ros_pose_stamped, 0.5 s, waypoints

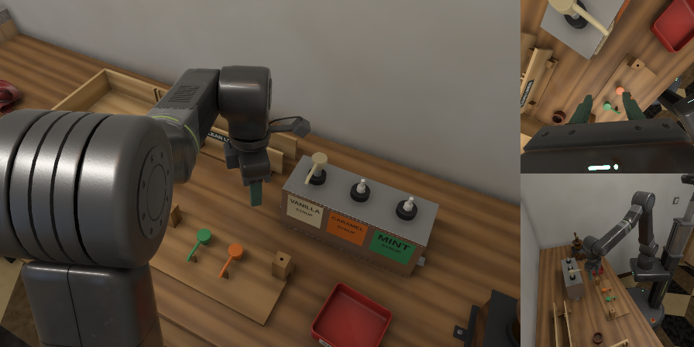R 500 296 199, 0 -1 -100, -52 -85 0, 55. Camera 184 -73 805, 44 48 -76, 73 -68 -1
pose: {position: {x: 0.4995, y: 0.2959, z: 0.1994}, orientation: {x: 0.963, y: -0.271, z: 0.003, w: 0.002}}
gripper: {position: 0.0550}

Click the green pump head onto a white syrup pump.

pose: {position: {x: 0.4222, y: 0.3529, z: 0.1366}, orientation: {x: 1.000, y: 0.025, z: 0.002, w: -0.001}}
